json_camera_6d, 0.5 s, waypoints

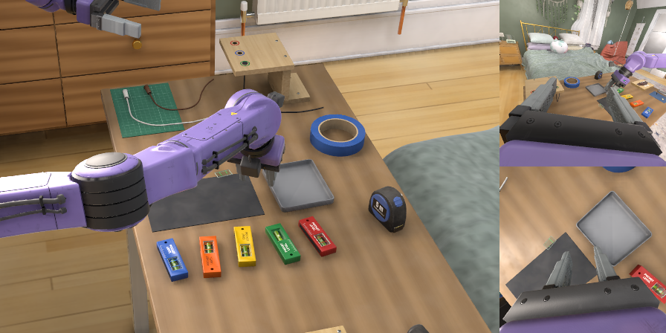R 15 14 1544, 5 46 89, 97 20 -16, 42. L -203 -292 1610, 95 28 -13, -28 63 -72, 94. Camera 1038, 4 -78 -63
{"right": {"position": [0.015, 0.014, 1.544], "rotation": [0.248, -0.866, 0.435, 0.967, 0.196, -0.160], "gripper": 0.042}, "left": {"position": [-0.203, -0.292, 1.610], "rotation": [0.121, -0.722, -0.681, -0.283, 0.632, -0.721], "gripper": 0.094}}

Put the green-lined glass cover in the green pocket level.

{"right": {"position": [-0.052, -0.014, 1.602], "rotation": [-0.353, -0.831, 0.429, 0.914, -0.209, 0.348], "gripper": 0.042}, "left": {"position": [-0.203, -0.292, 1.610], "rotation": [0.121, -0.722, -0.681, -0.284, 0.632, -0.721], "gripper": 0.094}}
